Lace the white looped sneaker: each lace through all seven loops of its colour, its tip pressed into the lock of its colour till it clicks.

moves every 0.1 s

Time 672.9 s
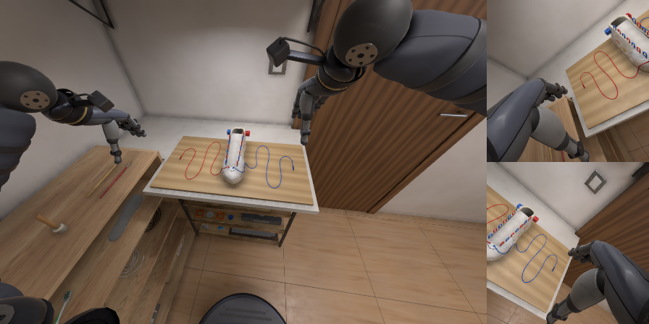C544 R533554340500600500508500600096t515488623i521606624m504606625r487607622l472604602e606527291 L417572342500600500492500400096t515512623i521394624m504394625r487393622l472396602e369572273

hold
Lm500502500
Li498500500m500519499r500511501l500502501
Li496500500m500544485r500542494l502524507
Li495500500m501556462r502564467l506554496
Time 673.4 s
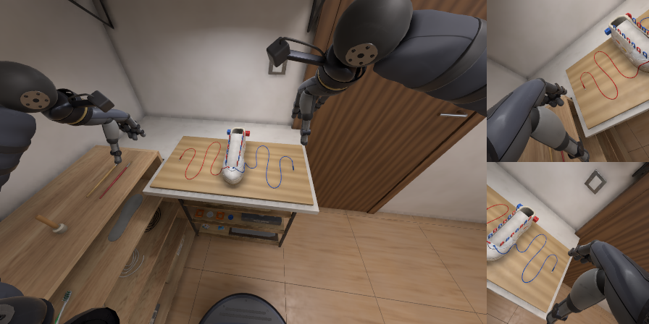C544 R533554340500600500508500600096t515488623i521606624m504606625r487607622l472604602e606527291 L417572342500600500492500400087t515512623i518395624m504426618r487420621l473409608e369572273

Li496500500m502543456r503553448l507562468
Lm502519467r502525453l504540454
Lr501504475
Lm501501493l501500485
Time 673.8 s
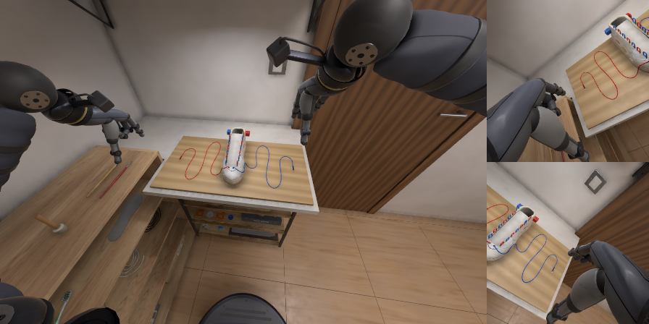C544 R533554340500600500508500600096t515488623i521606624m504606625r487607622l472604602e606527291 L417572342500600500492500400072t515512623i515395624m506456578r490460569l478461564e369572273

Lm500500496r500500498l501500497
Rm500498500 Lr500500498l501500498
Ri498500500m500481499r500489501l500498501
Ri496500500m500456485r500458494l502476507 Ll500500498
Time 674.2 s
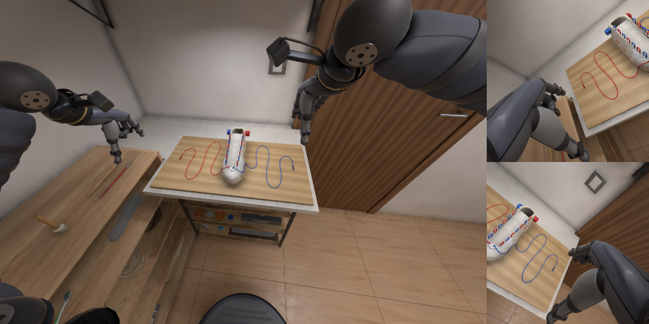C544 R533554340500600500508500600096t515488623i520606624m504595625r487601622l472603603e606527291 L417572342500600500492500400072t515512623i515395624m506456575r490460566l479461562e369572273

Ri495500500m502444462r502436467l506446496 Ll500500498
Rm502457456r503447447l507438468
Ri498500500m502481467r502475452l504460454
Rm501495486
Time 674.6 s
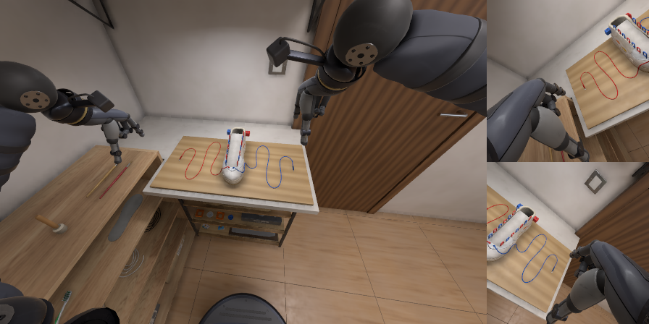C544 R533554340500600500508500600071t515488623i516604624m506544580r490540570l478538570e606527291 L417572342500600500492500400072t515512623i515395624m506456575r490460566l479461560e369572273

Rm500498493l501500485
Rm500500495r500500498l501500497
Rl501500498 B500500504
B500500515
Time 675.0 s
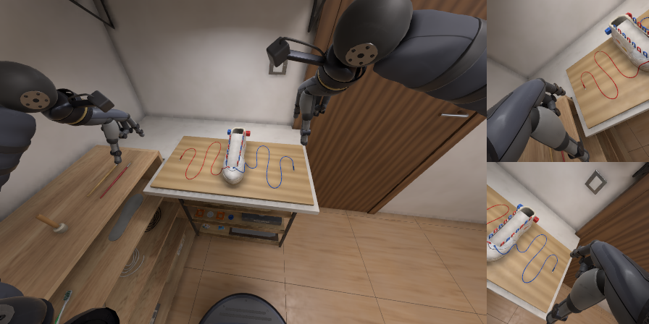C544 R533554340500600500508500600072t515488623i516605624m506544574r490540567l479539562e606527290 L417572342500600500492500400072t515512623i515395624m506456575r490460566l479461560e369572274

Rl500500498 B500500531
R498500500l500500498 L498500499 B500500546
B500500558
R497500500 L497500499 B500500567
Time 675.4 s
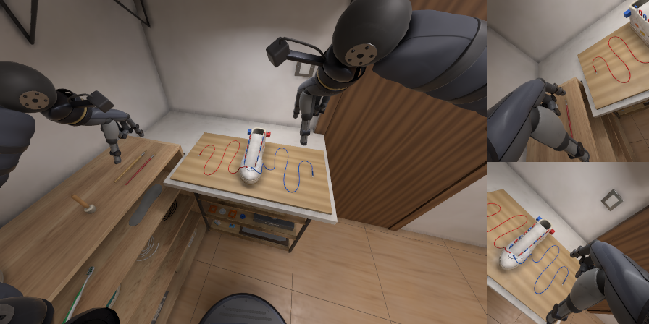C544 R533554340500600500508500600072t515488623i516605624m506544574r490540567l478539560e608527288 L417572342500600500492500400072t515512623i515395624m506456575r490460566l479461560e370572276

B500500572
B500500573
B500500571
B500500566
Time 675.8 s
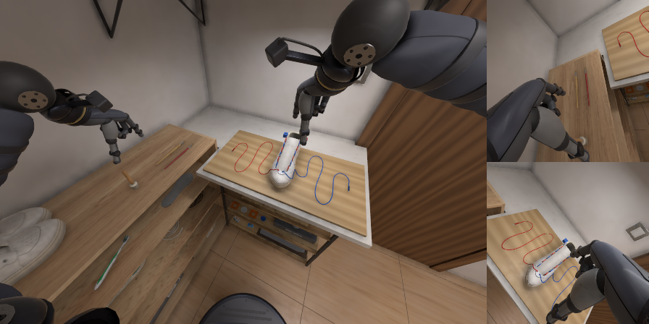C544 R533554340500600500508500600072t515488623i516605624m506544574r490540567l478539560e607527288 L416572342500600500492500400072t515512623i515395624m506456575r490460566l479461560e370572276

B500500558
B500500546
L502500500 B500500532
R502499499 B500500517
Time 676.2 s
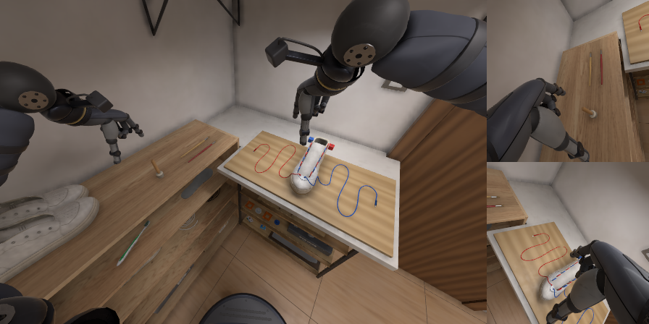C544 R533554340500600500508500600072t515488623i516605624m506544574r490540567l478539560e606527291 L417572342500600500492500400072t515512623i515395624m506456575r490460566l479461560e369572274

R503500499 L503499501 B504500505
R503500500 B515500499
B530500498
B543500499
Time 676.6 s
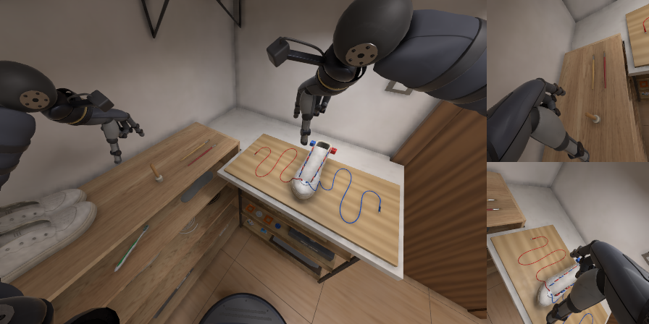C544 R533553340500600501508499600072t515488623i516605624m506544574r490540567l478539560e606527290 L417571343500600501492501400072t515512623i515395624m506456575r490460566l479461560e369572273

B553500500
B559500500
B560500500
B557500500
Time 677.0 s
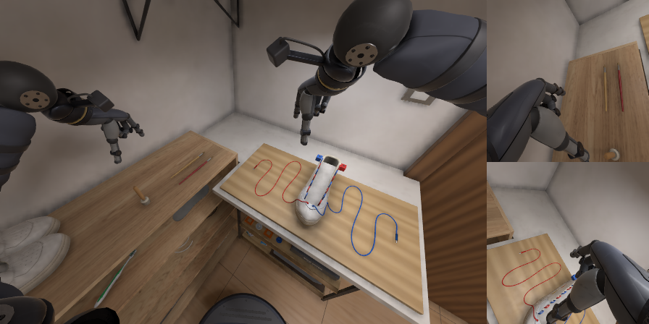C544 R533554340500600500508500600072t515488623i516605624m506544574r490540567l478539560e606527287 L417572342500600500492500400072t515512623i515395624m506456575r490460566l479461560e369572270

B550500500
B539500500
B525500500
B511500500
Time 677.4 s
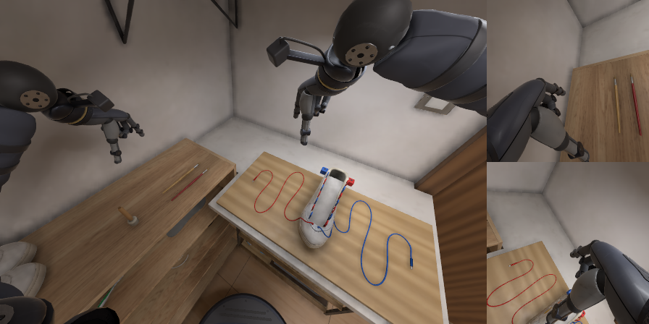C545 R533554339500600499508501600072t515488623i516605624m506544574r490540567l478539560e606527289 L417572342500600499492499400072t515512623i515395624m506456575r490460566l479461560e369572271

B502500493
L500498495 B499500480
R501499498 B499500464
R503501502 L503501503 B500500450
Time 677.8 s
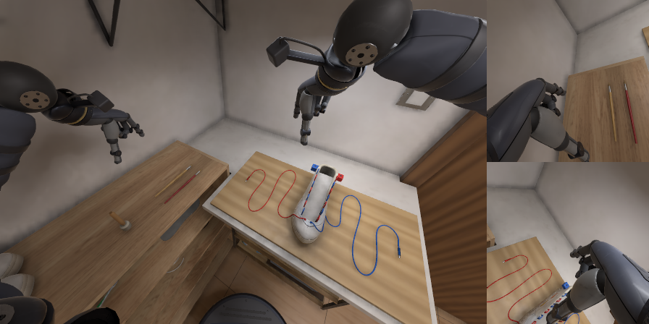C544 R533553340500600500508500600072t515488623i516605624m506544574r490540567l478539560e605527293 L417572342500600500492500400072t515512623i515395624m506456575r490460566l479461560e368572271

B500500440
B500500432
L501499498 B500500427
R501499497 B500500425
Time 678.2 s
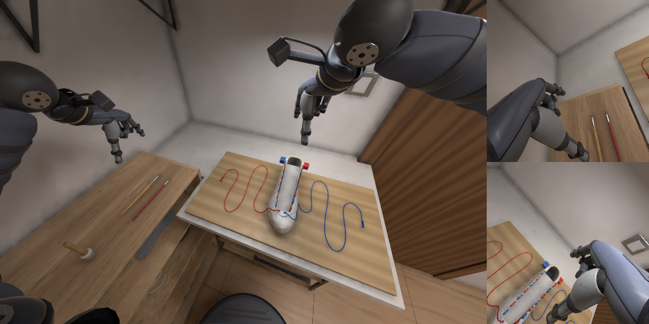C544 R533554340500600500508500600072t515488623i516605624m506544574r490540567l478539560e604527294 L417572343500600500492500400072t515512623i515395624m506456575r490460566l479461560e368572270

R501500499 B500500427
B500500432
B500500439
B500500450
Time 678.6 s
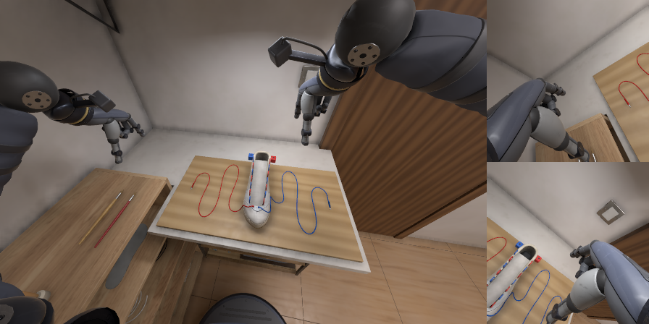C544 R533554339500600500508500600072t515488623i516605624m506544574r490540567l478539560e605527292 L417572342500600500492500400072t515512623i515395624m506456575r490460566l479461560e368572271

R498499499 B500500462
B500500477
R498500501 L498500500 B500500491
R498500501 L497500499
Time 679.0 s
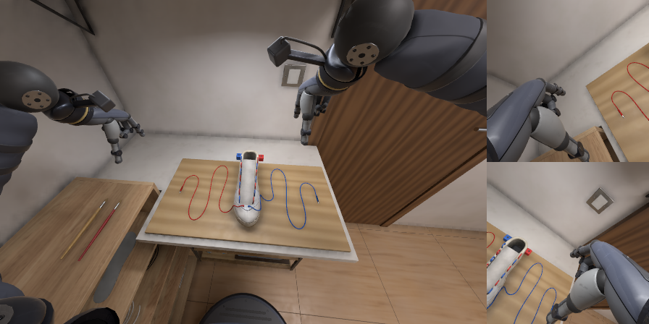C544 R533554340499600500508500600072t515488623i516605624m506544574r490540567l478539560e606527291 L417572342500600500492500400072t515512623i515395624m506456575r490460566l479461560e369572274

R498500500
hold
hold
hold
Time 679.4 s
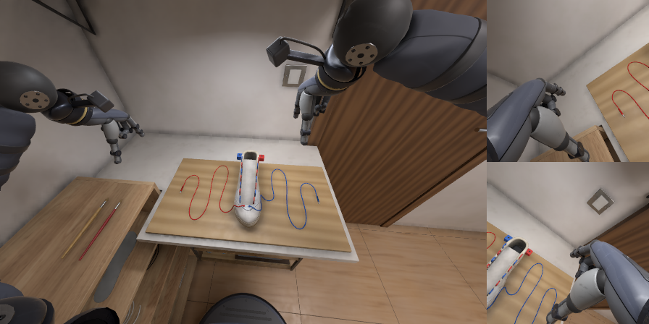C544 R533554340500600500508500600072t515488623i516605624m506544574r490540567l478539560e606527291 L417572342500600500492500400072t515512623i515395624m506456575r490460566l479461560e369572273

hold
hold
R500502500t500505501i499496501 Lt500495501i500510501
R500505500t500512501i499489501 L500501500t500488501i500517499
R500510500i500489501 Li500516497
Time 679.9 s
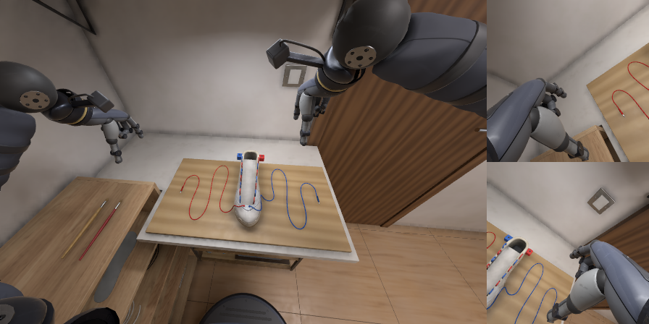C544 R533555340500600500508500600064t515493624i515601625m506544574r490540567l478539560e606527291 L417572342500600500492500400062t515507624i515405625m506456575r490460566l479461560e369572273

R500513500t500511499i500487496 L500501500t500489499i500514487
R500516500t500510494i500487489 Lt500490493i501512484
R501517500t500513486i501486483 Lt500487486i501510487
R501517499t500512484i501489486 Lt500488484i501510494
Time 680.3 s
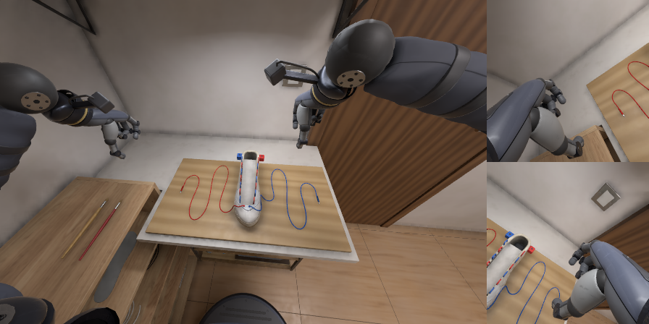C544 R533561340500600500508500600039t515508619i515581615m506544574r490540567l478539560e607530291 L417572342500600500492500400037t516492618i516423609m506456575r490460566l479461560e369572273

R500517500t501510488i502490493 Lt501488488i501510499
R500518500t501512494i501490498 Lt501488494i501512500
R500517500t501510498i501488500 Lt501490498i501507500
R500516500t501511499i501490500 Lt501490499i500505500
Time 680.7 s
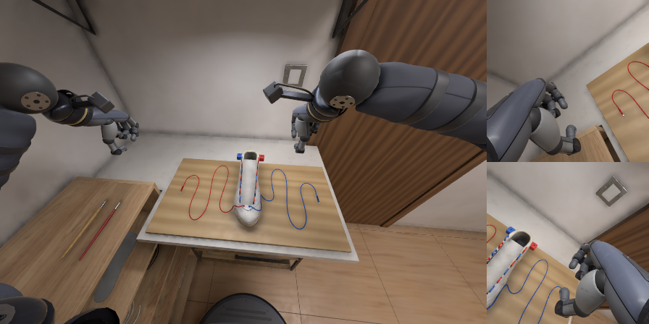C544 R533569340500600500508500600019t517522607i517569608m506544574r490540567l478539560e608534292 L417572342500600500492500400017t516477607i517435608m506456575r490460566l479461560e369572273

R500514500i501495500 Lt501493500i500503500
R500511499t501505500i501497500 Lt501495500
R500508499t500503500i500499500 Lt500503500i501503499m500500499
Rt500499498i501493497m500500499r500501498l501500499 Lt500495497i502510495m500500497r500499498l500500498
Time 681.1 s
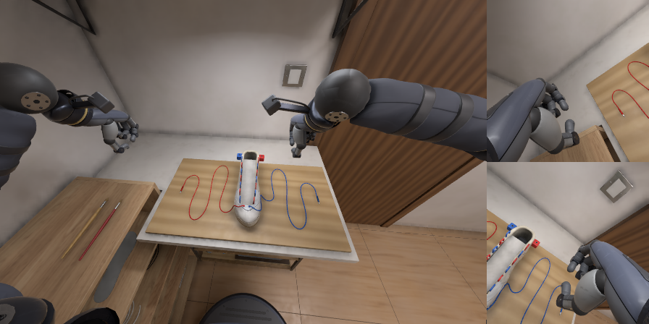C544 R533573339500600500508500600008t517530607i518563608m506544574r490540567l478539560e608537292 L417572342500600500492500400009t518471606i518437608m506456574r490460566l479461560e369572273

Rt500499500i500499500m500500501r500501500 Lt500498500i500501500m500501500r500499500l500500499
Rt500502499i500497499m500500501r500500499 Lm500500501
Rt501510497i501492497m500500498r500500498l500501498 Lt501499500i500499501m500500501r500500501
Rt500501500i500499500m501500500r500500501l500501500 Lt500500501i500498501m500500501l501500501
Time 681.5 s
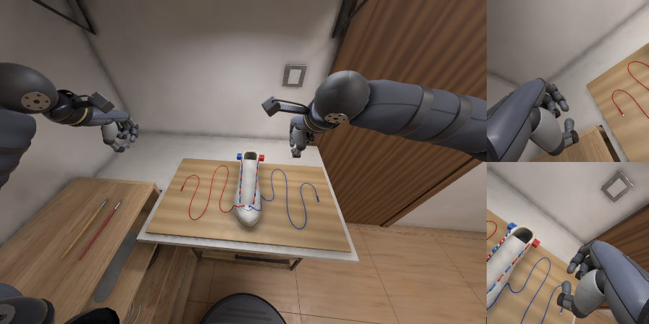C544 R533574339500600500508500600004t517532605i518559607m506544574r490540565l479539559e609537292 L417572342500600500492500400005t518468606i518440607m506456574r490459566l478461559e369572273

Rt500500501i499503501m500500501r500500501l500500501 L501501500499501500500
Rm500500502 L503505501498505501500i499498501
L506510503496509501500e502500504
L509515505495514502500e502500504
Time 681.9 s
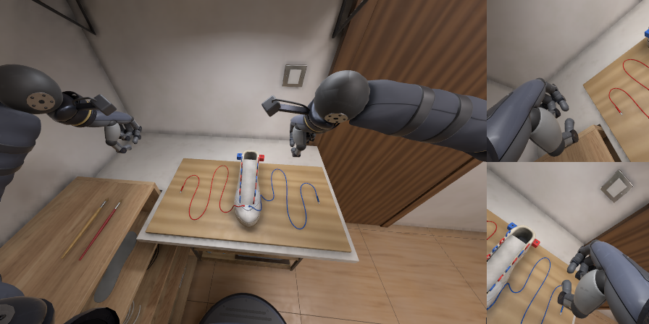C544 R533574339500600500508500600005t517532606i518561607m506544574r490540566l479539560e609537292 L418574343499600497486497401005t518468607i518439608m506457575r490459566l479461560e369572274

L511520506493519502500e503501506
L514525506492523501500e504500508
L515528507492526501500e505500510
L516530508493529500500e506502510
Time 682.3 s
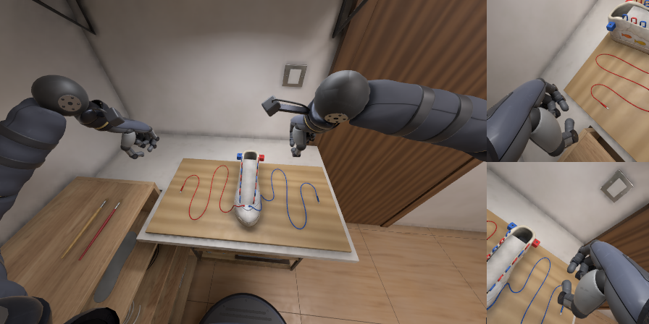C544 R533574339500600500508500600005t517532606i518561607m506544574r490540566l479539560e609537292 L423584345494599487455485412005t518468607i518439608m506457575r490459566l479461560e371572277

L517532509494531498500e507503511
L518533509496531497500e507500512
L517534509497531496500e506499511
L515534509499530494500e507498512
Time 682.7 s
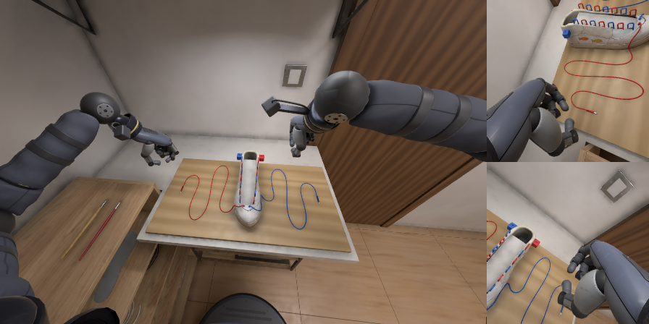C544 R533574339500600500508500600005t517532606i518561607m506544574r490540566l479539560e609537292 L431599349490598483420482443005t518468607i518439608m506457575r490459566l479461560e374573283

L513534510501527493500e507499511
L511533510503524493500e507498511
L509531510504522494500e507498511
L507529510505519495500e507497511
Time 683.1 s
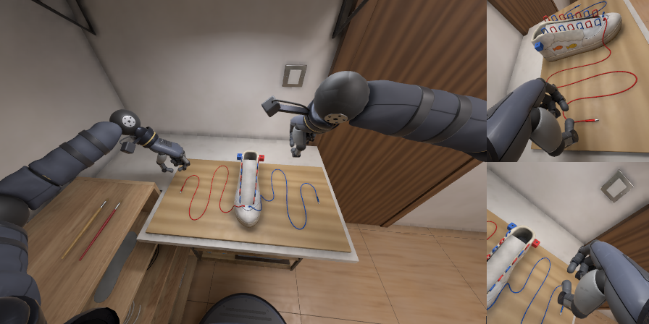C544 R533574339500600500508500600005t517532606i518561607m506544574r490540566l479539560e609537292 L436613353494599488403491476005t518468607i518439608m506457575r490459566l479461560e377572288

L504526510505516495500e506497509
L502522510506513495500e505497508
L500518509505510496500e504498506
L499514507505508498500e503498505
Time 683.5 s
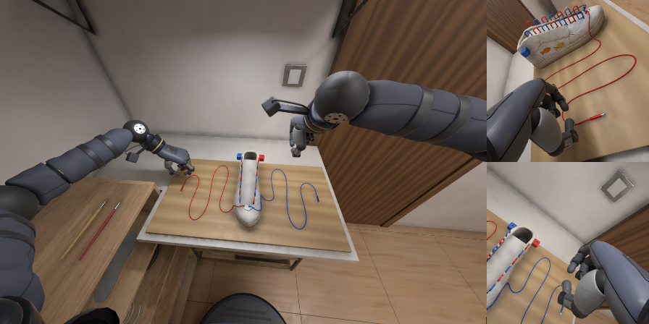C544 R533574339500600500508500600005t517532606i518561607m506544574r490540566l479539560e609537292 L437623358499600496400499495005t518468607i518439608m506457575r490459566l479461560e380571291

L499509505504505499500e502498503
L500505502502503499500e501499501
L500502501
hold
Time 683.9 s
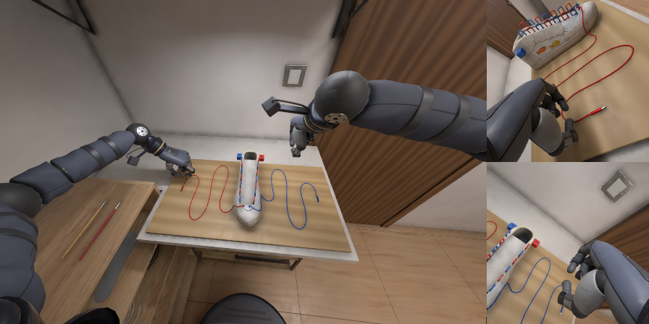C544 R533574339500600500508500600005t517532606i518561607m506544574r490540566l479539560e608537292 L437626360500600500400500501005t518468607i518439608m506457575r490459566l479461560e381571292

hold
hold
hold
R499501499499501502500 L500500499
R496503497498502504500
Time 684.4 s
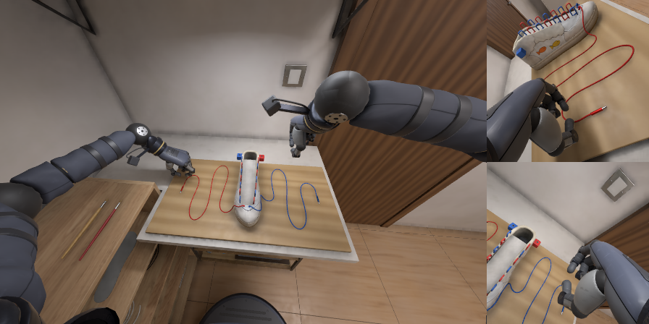C544 R532574339498600499509501600005t517532606i518561607m506544574r490540566l479539560e609537292 L437626360500600500400500501005t518468607i518439608m506457575r490459566l479461560e381571292

R493506495496502507500e501502499
R489508493495504510500e502503499
R486509491493506514500e503506499
R483509488491507517500e503508499
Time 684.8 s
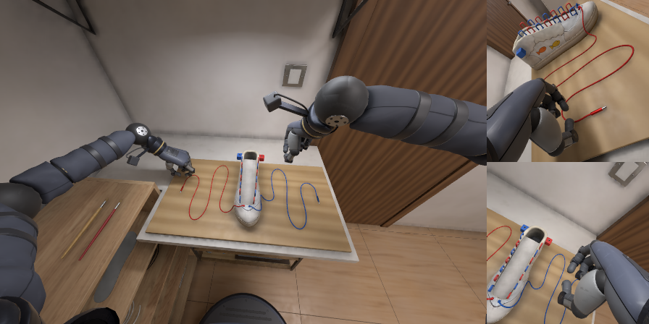C544 R527577336481598491515512598005t517532606i518561607m506544574r490540566l479539560e609538292 L437626359500600500400500501005t518468607i518439608m506457575r490459566l479461560e381571292

R481510486488509519500e504507498
R479510484486511521500e504509498
R476508482483513523500e505511498
R474506480480515525500e504512498
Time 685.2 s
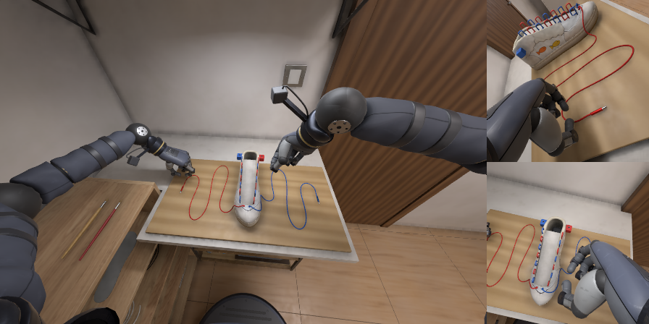C544 R516581328449583477523539589005t517532606i518561607m506544574r490540566l479539560e611542291 L437626359500600500400500501005t518468607i518439608m506457575r490459566l479461560e380571292

R474503480477518526500e505513497 L500500500
R475499480473520527500e505513496
R475495480469522527500e507514495
R476492481466524527500e506516495
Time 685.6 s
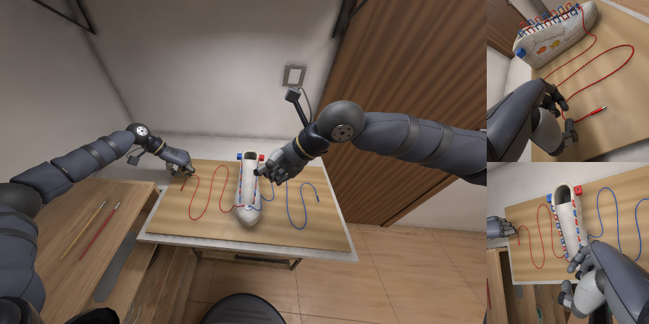C544 R503578319415544472523580556005t517532606i518561608m506544574r490540566l479539560e613547290 L437626360500600500400500501005t518468607i518439608m506457575r490459566l479461560e380570292

R478488484462526527500e506518494
R481486488457527526500e506516494
R484484492453528525500
R488483497450528523500
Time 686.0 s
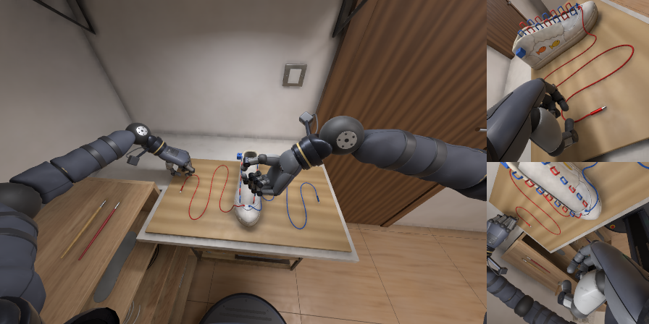C544 R495570315400498499498599490005t517532606i518561608m506544574r490540566l479539560e616554287 L437625360500600500400500501005t518468607i518439608m506457575r490459566l479461560e380570292

R492484501447527522500
R496486505444526522500
R500488509442525522500
R503492512440524521500
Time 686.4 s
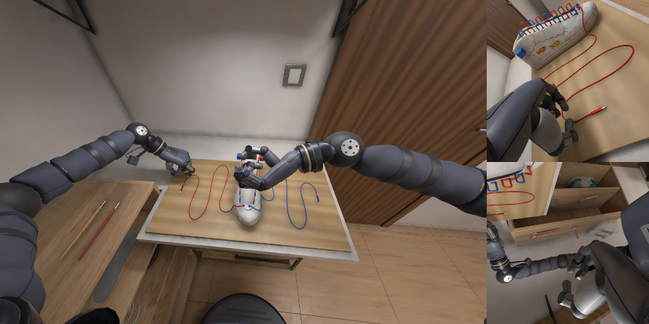C544 R494564320412486546455555430005t517532606i518561608m506544574r490540566l479539560e618561284 L437625360500600500400500501005t518468607i518439608m506457575r490459566l479461560e380570292

R506496514438522520500
R509500516438521520500
R511504517438520521500
R513509517439519521500
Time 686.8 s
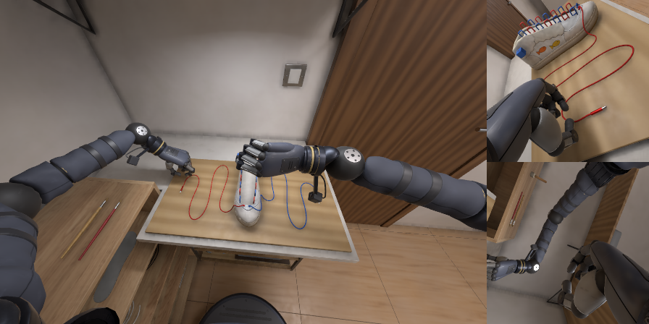C544 R499566328431520569429469437005t517532606i518561608m506544574r490540566l479539560e621566279 L437625360500600500400500501005t518468607i518439608m506457575r490459566l479461560e380570292

R514512517440517522500
R515515516442517522500
R515519514444517522500
R516521512446516521500e503512488
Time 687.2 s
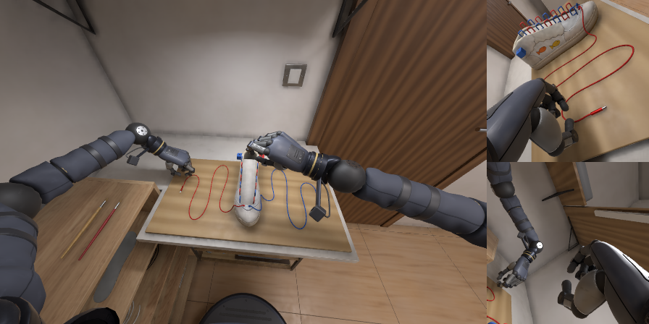C544 R505575334434553553441420507005t517532606i518561608m506544574r490540566l479539560e623572274 L437625360500600500400500501005t518468607i518439608m506457575r490459566l479461560e380570292

R516523511449516521500e504507489
R516523509453516520500e504506489
R515525507456516519500e503508490
R515525505459516518500e503506491
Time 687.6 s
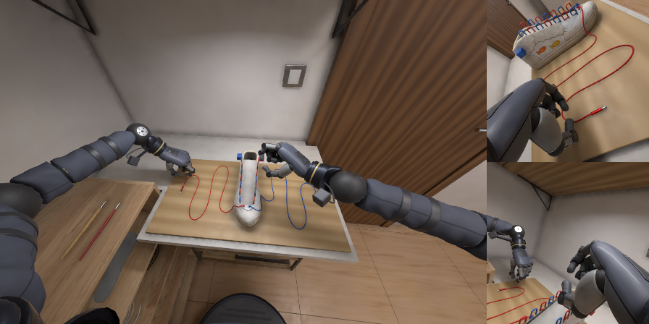C544 R512586337426561528473435571005t517532606i518561608m506544574r490540566l479539560e624576269 L437626360500600500400500501005t518468607i518439608m506457575r490459566l479461560e380570292

R515525503463516516500e503505491
R514523502467515514500e503504492
R512521500471514513500e502504493
R511520499475512511500e502502494
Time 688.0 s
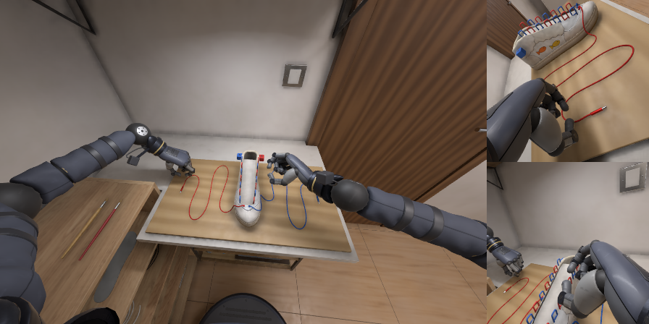C544 R517595337418555517502472596005t517532606i518561608m506544574r490540566l479539560e625578266 L437626360500600500400500501005t518468607i518439608m506457575r490459566l479461560e380571292

R509518498478510509500
R508515498482509507500
R506511498486508505500
R504509498490505504500
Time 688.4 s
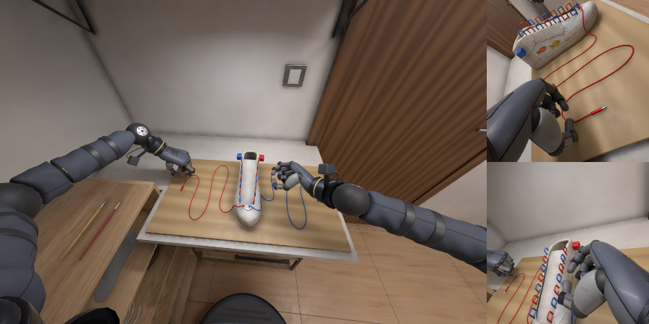C544 R520601336415551514516498599005t517532606i518561608m506544574r490540566l479539560e626579264 L437626360500600500400500501005t518468607i518439608m506457575r490459566l479461560e380571292

R503505499494503502500
R502502500
hold
R500500500500500500500
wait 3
Re500497500 Le500498500
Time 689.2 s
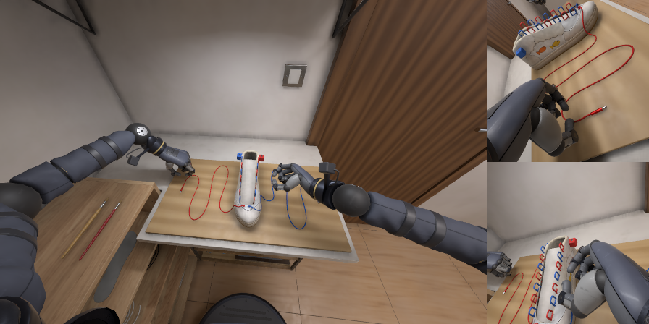C544 R521602336415550514517502598005t517532606i518561608m506544574r490540566l479539560e626579263 L437626360500600500400500501005t518468607i518439608m506457575r490459566l479461560e380571292

R500501500e499496500 Le501496500
Re499495499 L500501500e501494500
Re498495498 Le501493500
Re498494498 Le502491500
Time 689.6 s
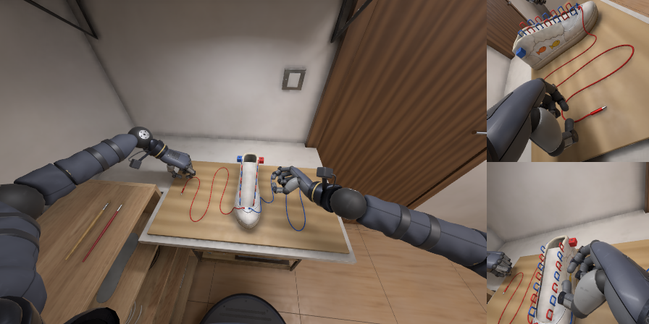C544 R521606336415550514517502598005t517532606i518561608m506544574r490540566l479539560e626581263 L437630360500600500400500501005t518468607i518439608m506457575r490459566l479461560e381572292

Re497493497 Le502490500
Re497492497 Le503489500
Re497491497 Le503488500
Re496491496 Le503489501
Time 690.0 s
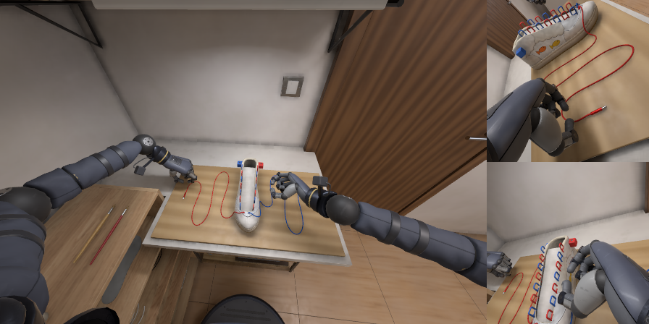C544 R521614336415550514517502598005t517532606i518561608m506544574r490540566l479539560e625585262 L437638360500600500400500500005t518468607i518439608m506457575r490459566l479461560e382575293

Re496491496 Le504488501
Re496491496 Le504488501
Re496492496 Le504488501
Re495492496 Le504489501
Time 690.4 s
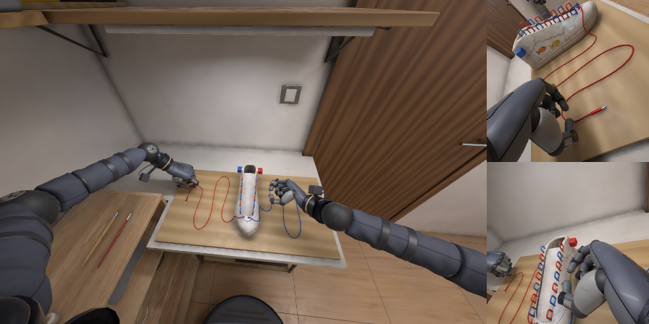C544 R521623336415550514517502598005t517532606i518561608m506544574r490540566l479539560e623590260 L437646360500600500400500501005t518468607i518439608m506457575r490459566l479461560e384579293

Re495491496 Le505489501
Re495491496 Le505489501
R500499500e495492496 Le505489501
Re495492496 Le506489501
